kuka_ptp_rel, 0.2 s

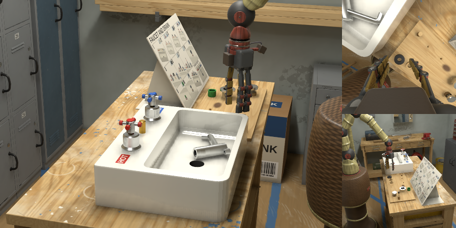R joints -26 -6 39 112 1 36 -39, 396 184 977, 0 0 -100, 91 -42 0, 66. Torso joints 246. Base. Camera -469 1630 1606, 57 -73 -37, -79 -62 2

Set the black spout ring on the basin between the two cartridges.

PTP_REL {A1 1.37, A2 1.28, A3 2.48, A4 0.88, A5 -0.27, A6 -4.50, A7 -4.56}
